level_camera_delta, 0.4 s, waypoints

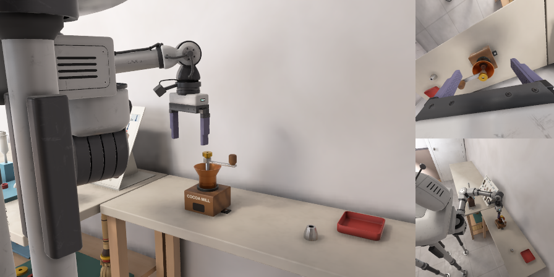R -54 207 969, 0 100 0, -70 0 71, 110. Base. Camera 425, 0 21 98, 100 1 0

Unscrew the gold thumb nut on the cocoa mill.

R498499500500500500500 B507494491
